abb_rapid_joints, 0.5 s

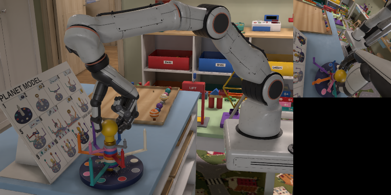R joints -39 39 56 -54 139 126, 542 357 158, 19 14 -97, -74 -63 -24, 45, tips 19 33 177, 34 99 178, 9 100 178, -14 61 79, -31 60 72. Torso joints 358. Base. Camera 268 1311 590, 16 -93 -33, -99 -16 -2
MoveAbsJ [-39.0,38.8,56.0,-54.3,138.8,125.8], vmax, fine, tool0;
g_MoveTo 45.1;
Set_thumb [18.6,33.0,176.6];
Set_index [34.0,98.8,178.0];
Set_middle [9.2,99.9,178.1];
Set_ring [-14.3,60.9,79.4];
Set_little [-31.2,59.6,72.2];
Set_torso [358.2];
Set_base [0.0,0.0,0.0];

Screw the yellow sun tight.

MoveAbsJ [-34.4,39.1,55.6,-34.5,131.8,167.4], vmax, fine, tool0;
g_MoveTo 30.3;
Set_thumb [23.6,45.0,174.6];
Set_index [32.6,94.2,177.0];
Set_middle [8.2,94.9,176.1];
Set_ring [-14.8,60.6,79.4];
Set_little [-30.5,59.0,72.1];
